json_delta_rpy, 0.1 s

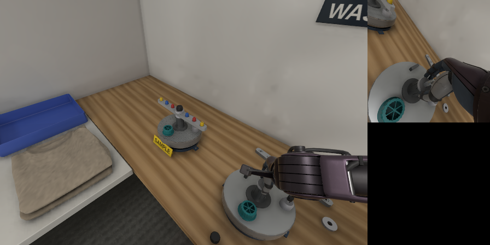R 443 -17 136, 0 0 -100, 100 9 0, 34, tips 13 12 104, 20 58 105, 5 59 105, -9 35 47, -18 35 42. Base. Camera 124 43 539, 66 40 -63, 52 -85 0

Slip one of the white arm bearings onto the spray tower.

{"arm": {"grip": 0.60, "index": {"index_x": 0.0, "index_y": 3.2, "index_z": 0.1}, "middle": {"middle_x": 0.0, "middle_y": 2.7, "middle_z": 0.0}, "ring": {"ring_x": 0.2, "ring_y": -1.0, "ring_z": 3.1}, "little": {"little_x": -0.1, "little_y": -0.5, "little_z": 1.1}}}
